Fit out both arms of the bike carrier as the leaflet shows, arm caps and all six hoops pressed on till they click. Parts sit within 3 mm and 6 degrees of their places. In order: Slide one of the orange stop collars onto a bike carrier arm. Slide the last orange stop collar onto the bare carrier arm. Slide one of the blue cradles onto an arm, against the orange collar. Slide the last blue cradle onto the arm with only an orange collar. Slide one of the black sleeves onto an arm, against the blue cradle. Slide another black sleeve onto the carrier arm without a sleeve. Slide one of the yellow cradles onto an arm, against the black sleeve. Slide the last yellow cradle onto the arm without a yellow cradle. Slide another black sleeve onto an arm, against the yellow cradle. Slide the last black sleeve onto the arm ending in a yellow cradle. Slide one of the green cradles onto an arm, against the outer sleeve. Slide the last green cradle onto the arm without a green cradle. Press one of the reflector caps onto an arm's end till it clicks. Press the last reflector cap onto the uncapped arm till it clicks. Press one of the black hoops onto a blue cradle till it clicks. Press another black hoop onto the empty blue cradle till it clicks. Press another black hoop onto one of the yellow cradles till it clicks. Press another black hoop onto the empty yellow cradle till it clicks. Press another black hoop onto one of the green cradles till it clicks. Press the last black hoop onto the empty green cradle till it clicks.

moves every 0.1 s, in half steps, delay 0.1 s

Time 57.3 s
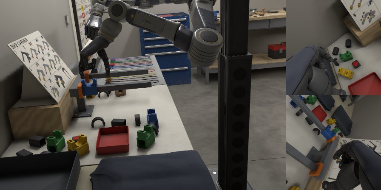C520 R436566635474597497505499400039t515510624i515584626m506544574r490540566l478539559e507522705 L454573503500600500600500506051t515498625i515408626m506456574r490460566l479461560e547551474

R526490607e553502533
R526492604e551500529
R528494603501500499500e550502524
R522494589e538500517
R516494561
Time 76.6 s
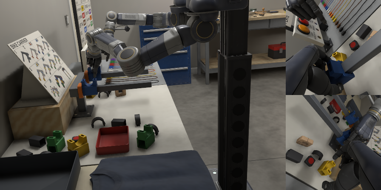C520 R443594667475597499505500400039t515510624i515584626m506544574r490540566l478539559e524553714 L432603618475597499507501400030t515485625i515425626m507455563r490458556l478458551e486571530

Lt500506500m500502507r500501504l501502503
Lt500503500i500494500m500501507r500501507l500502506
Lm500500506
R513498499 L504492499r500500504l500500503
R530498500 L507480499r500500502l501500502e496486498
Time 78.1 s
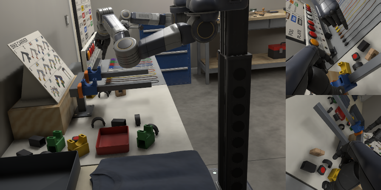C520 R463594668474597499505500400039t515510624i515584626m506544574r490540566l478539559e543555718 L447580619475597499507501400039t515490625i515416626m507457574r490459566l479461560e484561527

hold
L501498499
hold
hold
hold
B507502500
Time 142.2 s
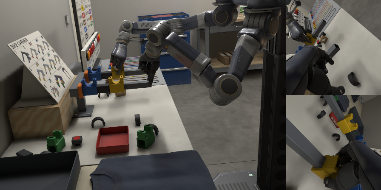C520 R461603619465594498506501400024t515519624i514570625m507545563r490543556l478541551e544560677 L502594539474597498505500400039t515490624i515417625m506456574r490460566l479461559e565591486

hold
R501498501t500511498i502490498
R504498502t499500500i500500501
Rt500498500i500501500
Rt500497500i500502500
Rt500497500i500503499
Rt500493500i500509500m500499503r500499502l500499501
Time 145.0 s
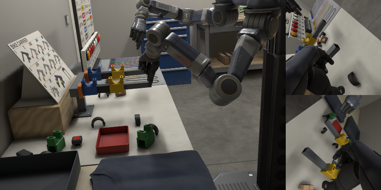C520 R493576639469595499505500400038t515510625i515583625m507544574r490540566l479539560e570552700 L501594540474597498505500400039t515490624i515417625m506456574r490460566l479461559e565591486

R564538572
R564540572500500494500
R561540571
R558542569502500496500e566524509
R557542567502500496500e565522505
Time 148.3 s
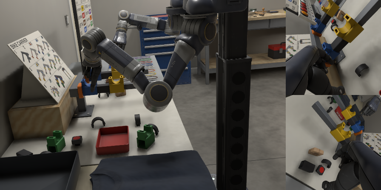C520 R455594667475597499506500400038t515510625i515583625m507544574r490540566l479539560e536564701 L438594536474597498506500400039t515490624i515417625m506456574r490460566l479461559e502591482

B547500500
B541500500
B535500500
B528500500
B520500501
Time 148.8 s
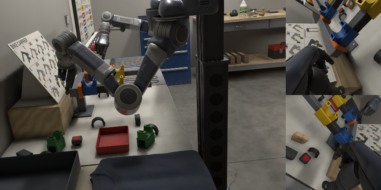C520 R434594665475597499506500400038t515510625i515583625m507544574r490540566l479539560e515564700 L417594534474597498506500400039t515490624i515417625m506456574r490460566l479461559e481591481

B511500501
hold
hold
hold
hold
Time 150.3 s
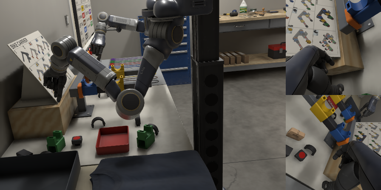C520 R431594665474597499506500400038t515510625i515583625m507544574r490540566l479539560e512564700 L409598520477596485549498413033t515486624i515420625m506456574r490460567l478461559e485596480

L487510466497464500500
L488510467497462500500
L487510468499462501500
L487510468499464501500
L488510470499464501500e503502500
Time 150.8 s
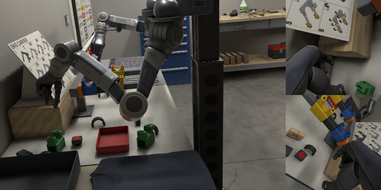C520 R431594665474597499506500400038t515510625i515583625m507544574r490540566l479539560e512564700 L405601511484596477576497435033t515486624i515420625m506456574r490460567l478461559e487598481

L488510470499462501500
L487510468497462503500
L487510471496464501500
L487510471497464500500
L485510470499462501500
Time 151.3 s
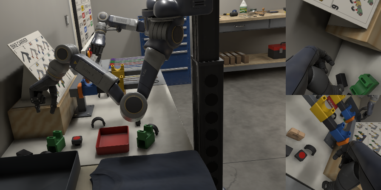C520 R431594665474597499506500400038t515510625i515583625m507544574r490540566l479539560e512564700 L402605503493595471594497466033t515486624i515420625m506456574r490460567l478461559e486599482

L485510470499462501500
L487510471499464501500
L485510470499464501500
L485510470497462500500
L485510470497462500500
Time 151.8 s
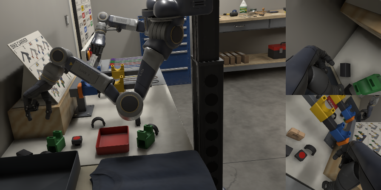C520 R431594665474597499506500400038t515510625i515583625m507544574r490540566l479539560e512564700 L397608494504595469600497502033t515486624i515420625m506456574r490460567l478461559e483598484

L483512470499464501500e480486502
L483514470499464501500
L481514471497462500500
L480514472497462500500
L477514475497464503500
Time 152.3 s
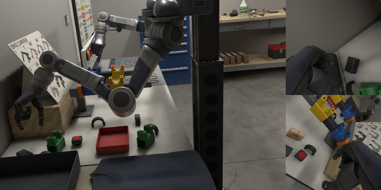C520 R431594665474597499506500400038t515510625i515583625m507544574r490540566l479539560e512564700 L392612487515594471593497537033t515486624i515420625m506456574r490460567l478461559e476594486

L475516479497464503500
L471520486499464501500
L468520492499462501500
L467522500499462501500
L470526506499464501500
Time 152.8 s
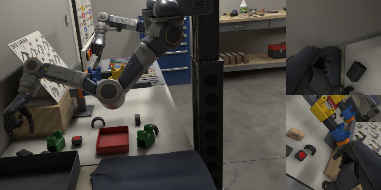C520 R431594665474597499506500400038t515510625i515583625m507544574r490540566l479539560e512564700 L384617484523594476574499567033t515486624i515420625m506456574r490460567l478461559e465588494

L477534505499466501500
L486542502497468500500
L497542497499480501500
L504534493
L507522493
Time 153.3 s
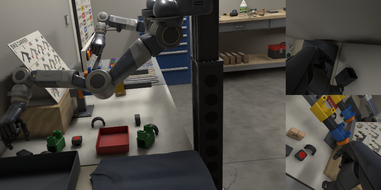C520 R431594665474597498506500400038t515510625i515583625m507544574r490540566l479539560e512564700 L380628485528594481557500582033t515486624i515420625m506456574r490460567l478461559e459584502

hold
hold
hold
L506510497500502500500t500496500i500504500
L507522496500504500500t500495500i500505500
L510530493500504500500t500495500i500505500
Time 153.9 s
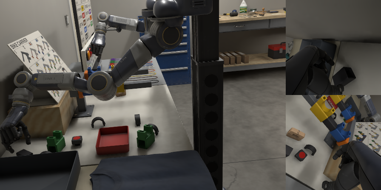C520 R431594665474597498506500400038t515510625i515583625m507544574r490540566l479539560e512564700 L381630484528594480558500581030t515484624i515422625m506456574r490460567l478461559e461586501

L510532490t500496500i500505500
L512530492t500496500i500505500
L509524495t500496500i500505500
L506512497t500496500i500506500
Lt500496500i500506500
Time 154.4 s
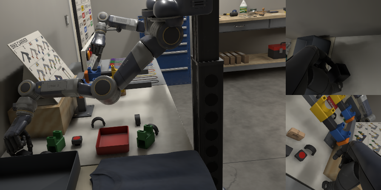C520 R431594665474597498506500400038t515510625i515583625m507544574r490540566l479539560e512564700 L383638483527594480559500581020t515478624i515430626m506456574r490460567l478461559e463589501

Lt499500500i500501500
Lt500494499i501506498m500500499r500500499
Lt501488497i502512496m500500497r500500497l501500498
Lt502483496i502516496
L503496497m500500497r500500497l501500497
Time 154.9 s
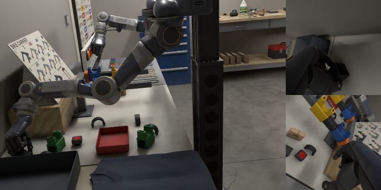C520 R431594665474597498506500400038t515510625i515583625m507544574r490540566l479539560e512564700 L383638483527594480559500581017t515477624i516432625m506456572r490460565l479461558e463589501

L503486497m500500497r500500497
L503472497m500500497r500500497l501500498
L506446500m500500497r500500497l500500498e496486484
L511426500
L521414499m500500497r500499497l500500498
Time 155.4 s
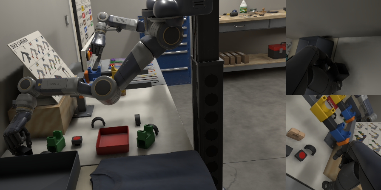C520 R431594665474597498506500400038t515510625i515583625m507544574r490540566l479539560e512564700 L384630483527594480559500581017t515476624i516433625m506456567r490460560l479461554e463587498

L533412500
L540412501m500500497r500499498l500499498
L542416501
L541420500m500499498r500499498l500499499
L538426500
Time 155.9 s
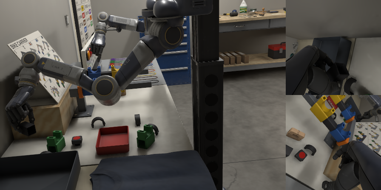C520 R431594665474597498506500400038t515510625i515583625m507544574r490540566l479539560e512564700 L393606483527594480559501581017t515476624i516433625m506456563r490459557l479460552e465586492

L530444500
L520466501r499498499l500499499
L510486499
L504496499
hold
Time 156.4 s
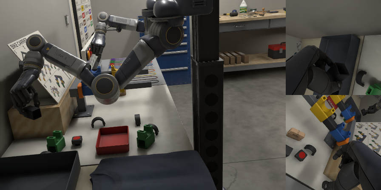C520 R431594665474597499506500400038t515510625i515583625m507544574r490540566l479539560e512564700 L398596483527594480559500581017t515476624i515433625m506455563r490457556l478458551e465584491

L501498499
hold
B495498500
B487494500
B478489500
B469485500
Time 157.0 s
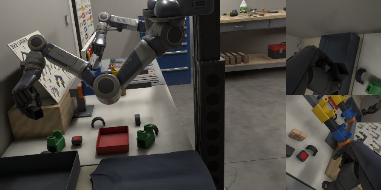C520 R435594667475597499506500400038t515510625i515583625m507544574r490540566l479539560e517564703 L402596485528594480559500581017t515476624i515433625m506455563r490457556l478458551e469584493

B461482501
R506498503 B455479501
B450476501
B445474501
B442472501
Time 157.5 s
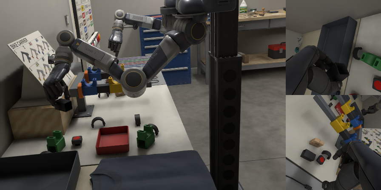C520 R460594681475597498506500400038t515510625i515583625m507544574r490540566l479539560e541564716 L428596499528594480559500581017t515476624i516433625m506455563r490457556l478458551e495584507

B440471500
B439471500
B440472501
B443473501
B447475501
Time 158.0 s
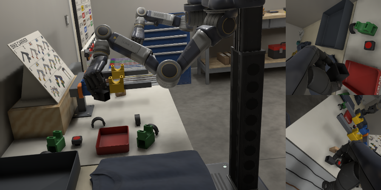C520 R493594699474597498507500400038t515510625i515583625m507544574r490540566l479539560e572564734 L460595517527594480559500581017t515476624i515433625m506455563r490457556l478458551e526584524

B452477500
B458480500
B465484500
B473487501
B482491501
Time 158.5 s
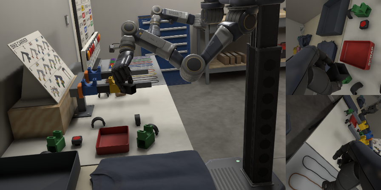C520 R513594710474597498507500400038t515510625i515583625m507544574r490540566l479539560e593564746 L481595528527594480559500581017t515476624i515433625m506455563r490457556l478458551e547584536

B491496500
hold
hold
hold
hold
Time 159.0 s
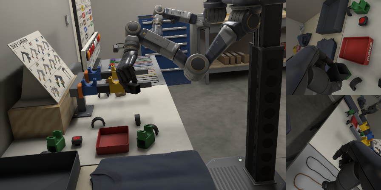C520 R515594711475597498507500400038t515510625i515583625m507544574r490540566l479539560e595564747 L483596529528594480558500581017t515476624i516433625m506455563r490457556l478458551e550584537

L507496502
hold
hold
hold
hold
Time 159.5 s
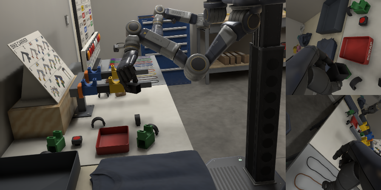C520 R515594711474597498507500400038t515510625i515583625m507544574r490540566l479539560e595564747 L483596529528594480558500581017t515476624i515433625m506455563r490457556l478458551e550584537

hold
L508500503500506500500
L514500509500514500500
L522502515500524500500
L528504521500532500500
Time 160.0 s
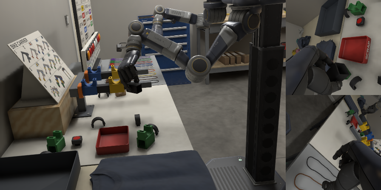C520 R515594711474597498507500400038t515510625i515583625m507544574r490540566l479539560e595564747 L486596531525594477567500575017t515476624i515433625m506455563r490457556l478458551e552587536

L530504521500536500500
L530504521500538500500
L528504521500538500500
L528504521501538499500
L526504519501536499500
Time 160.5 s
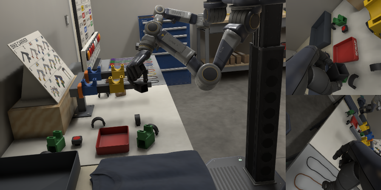C520 R515594711474597498507500400038t515510625i515583625m507544574r490540566l479539560e595564747 L493597537516594469589500546017t515476624i515433625m506455563r490457556l478458551e562595533

L526504519500536500500
L528504518500538500500e537518487
L528502518503538500500
L526502516503538500500
L525504518500538500500
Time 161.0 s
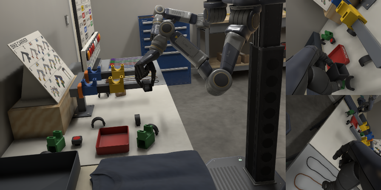C520 R515594711474597498507500400038t515510625i515583625m507544574r490540566l479539560e595564747 L499598543504594466599500512017t515476624i515433625m506455563r490457556l478458551e572600531

L525504518500538500500
L523504516500538500500
L525504515500538500500t503484496
L525504515501538499500
L525502515501538499500
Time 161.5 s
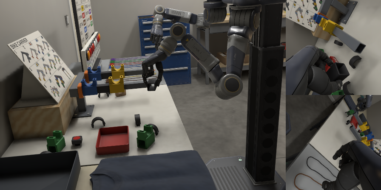C520 R515594711474597498507500400038t515510625i515583625m507544574r490540566l479539560e595564747 L505600548492594467597500475017t517476624i515432625m506455563r490457556l478458551e581605531

L525504515500536500500e528510495
L523504516500536500500
L525504518501538499500
L525504515503538500500
L525504515501538501500t500485496
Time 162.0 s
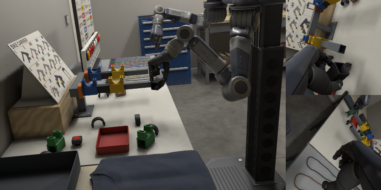C520 R515594711474597498507500400038t515510625i515583625m507544574r490540566l479539560e595564747 L511601553480594472582500443017t517476624i515432626m506455563r490457556l478458551e589608531

L523504516500538500500
L525504518500538500500
L523504516500538500500
L525504518501538499500
L525504518501536499500
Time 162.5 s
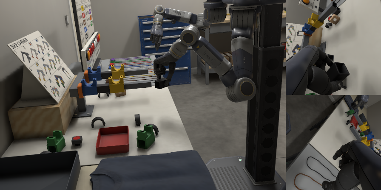C520 R515594711474597498507500400038t515510625i515583625m507544574r490540566l479539560e595564747 L516602558471594481556500417017t516476624i515432626m506455563r490457556l478458551e593609531

L525504518500538500500
L526506519500538500500
L526506519500538500500
L519506523501538499500e498492489
L510508526500536497500
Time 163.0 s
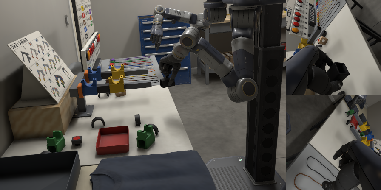C520 R515594711474597498507500400038t515510625i515583625m507544574r490540566l479539560e595564747 L522604565466594492523500403017t516476624i515432626m506455563r490457556l478458551e594609530

L491506522500528500500
L470504515500520500500
L462502506
L465500500
L480500499501500501500
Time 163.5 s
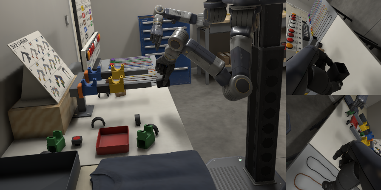C520 R515594711474597498507500400038t515510625i515583625m507544574r490540566l479539560e595564747 L515605568467594497507500400017t516476624i515432626m506455563r490457556l478458551e586604527

hold
L501498499
hold
hold
L497498497499502501500
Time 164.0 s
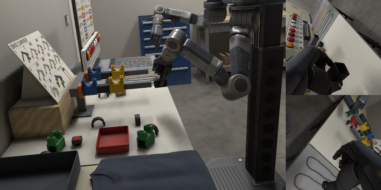C520 R515594711474597498507500400038t515510625i515583625m507544574r490540566l479539560e595564747 L514605568466594498507500400017t516476624i515432626m506455563r490457556l478458551e586604527

L495498494499504501500t499485496
L493498496
L490500498
L486500500
L486498500
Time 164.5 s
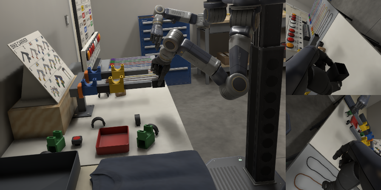C520 R515594711474597498507500400038t515510625i515583625m507544574r490540566l479539560e595564747 L511605568466594498505500400017t515476624i515432626m506455563r490457556l478458551e583603526

L489498497
L492500497
hold
L500498500t502485497
hold
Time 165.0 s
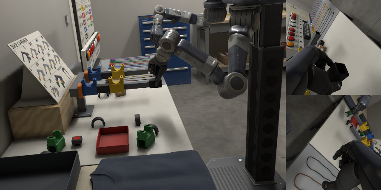C520 R515594711474597498507500400038t515510625i515583625m507544574r490540566l479539560e595564747 L509605568466594498505500400017t515476624i515432626m506455563r490457556l478458551e582602526

hold
L487500498
L468500497
L442498497
L422498493
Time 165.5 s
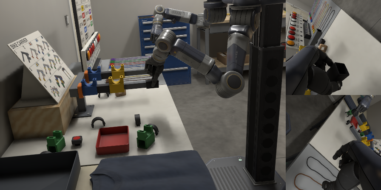C520 R515594711474597498507500400038t515510625i515583625m507544574r490540566l479539560e595564747 L501605567466594498505500400017t515476624i515432626m506455563r490457556l478458551e576599525

L414498493e442458494
L418498494e445458500
L438498495e457468504
L459498497
L476498498
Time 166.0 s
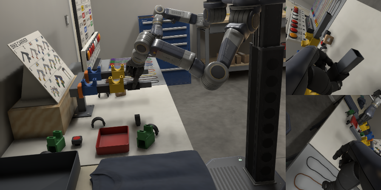C520 R515594711474597498507500400038t515510625i515583625m507544574r490540566l479539560e595564747 L482605566466594498505500400017t515476624i515432626m506455563r490457556l478458551e563589525

L486498497
hold
L499500499
hold
hold
L501500499t500489498i501512497
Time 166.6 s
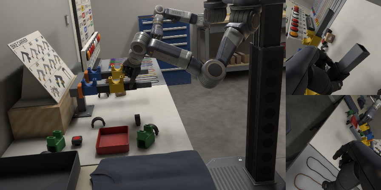C520 R515594711474597498507500400038t515510625i515583625m507544574r490540566l479539560e595564747 L480605566466594498505500400017t516476624i516432626m506455563r490457556l478458551e562588526

L504500499t500496499i500504499
Lt500501500i500499500
Lt500502500i500498500
Lt500503500i500497500
Lt500504500i500496500
Lt499508500i500490500m500501505r500502504l500501504
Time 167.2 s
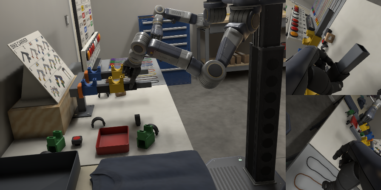C520 R515594711474597498507500400038t515510625i515583625m507544574r490540566l479539560e595564747 L480605566465594498505500400022t516479624i515429626m506455563r490457556l478458551e562589526

Lt499506500i500492500m500501506r500501504l500501503
Lm500500506r500502507l501502505
Lm500500506r500500504l500500503
R497500494t500501500i501499500 L506492497t500506500i500494500m500500505r500500503l500499503
R489506485t500507500i501492500m500500499r500500499l500500499 L511476498t500507500i500493500r500500502l500500502
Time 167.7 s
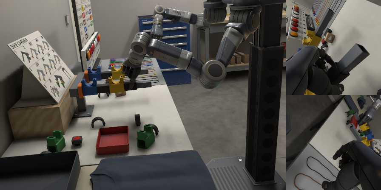C520 R515594711474597498507500400038t515510625i515583625m507544574r490540566l479539560e595564747 L480605566466594498505500400033t515486624i515420626m506456572r490459563l478460556e562589525

R476514471500498503500t500501500i500498500m500500501r500500501l500501500 L519452494500496500500m500500502r500500502
R459524453498496507500t500509499i500492499m500500499r500500499l500500499 L527426488500484500500
R447530440498494510500t499500500i500502500m500500501r500500501l500500501e448518488 L532426467501474501500r500500501l501500501
R440534433498494510500t500499500e442516485 L529458434500468500500r500501501
R439534431500494511500e438518481 L524492412500464500500
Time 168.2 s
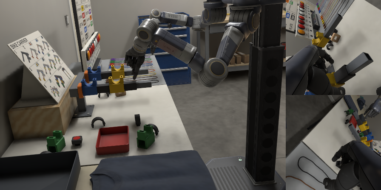C520 R504600700470595496510499401030t515516624i515578625m507544574r490540566l479539560e584568744 L486590561465594493519500402043t515493624i515414626m506456574r490459565l478460559e566586520

R440534430500494511500e440520477 L519518409500462500500l500501501
R439534431498494513500l500500499e443520474 L516532414500462500500
R437536433498494513500 L517536419500462500500
R439536434498494513500 L516536420500462500500e548526496
R440536433498494513500 L514536418499462501500
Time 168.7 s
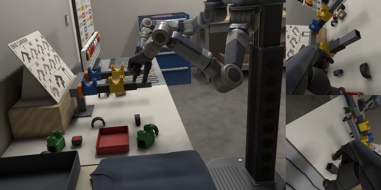C520 R486610681461592493516500401033t515514624i515580625m507544574r490540567l478539559e567573736 L491597536470594482553500415043t515493624i515414626m506456574r490460566l478461560e579594518

R439538434500494511500 L514538418499462501500
R440540436498494510500 L516540417499462501500
R440544441498494510500e446514451 L516542414500462500500
R444550451498496510500e452514452 L516544411500464500500
R453550464498496507500e465516454 L514538421499470501500
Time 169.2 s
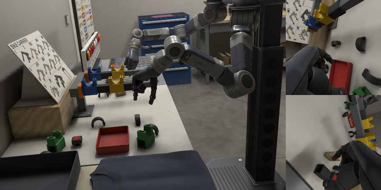C520 R468622663454588490522500402033t515514624i515580625m507544574r490540567l478539559e552578723 L495608512478594472580500439043t515493624i515414626m506456574r490460566l478461560e589600520

R469538482498498504500e476512465 L510526444497478500500
R485524492500500503500 L508514468497488500500
hold
R501500501 L503500500500498500500
L501498501
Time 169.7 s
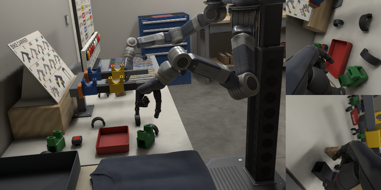C520 R462630659451587489523500403033t515514624i515580625m507544574r490540567l478539559e549580719 L497613501483593469587500451043t515493624i515414626m506456574r490460566l478461560e591601521

hold
hold
hold
R503498503 L501496504
hold
R501498501
